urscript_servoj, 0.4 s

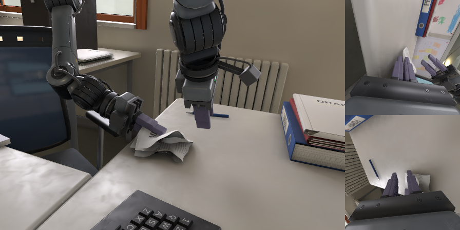R joints 58 14 -85 47 -45 2 -60, 590 -37 93, 14 47 -87, -6 -87 -48, 27. L joints 12 2 -74 46 50 -6 -50, 485 4 19, 93 -16 -32, 31 -9 95, 7. Torso joints 530. Base. Camera 599 -557 291, -14 92 -36, 98 18 7
servoj([1.0109, 0.2460, -1.4895, 0.8264, -0.7926, 0.0423, -1.0477]) # right
rq_move(183) # right
servoj([0.2150, 0.0263, -1.2966, 0.8102, 0.8811, -0.0967, -0.8740]) # left
rq_move(237) # left
set_torso([0.530])
set_base([0.000, 0.000, 0.0000])

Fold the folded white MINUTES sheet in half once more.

servoj([0.9636, 0.2535, -1.5016, 0.9577, -0.7946, -0.1013, -0.9716]) # right
rq_move(254) # right
rq_move(244) # left
set_base([0.000, 0.000, -0.0006])
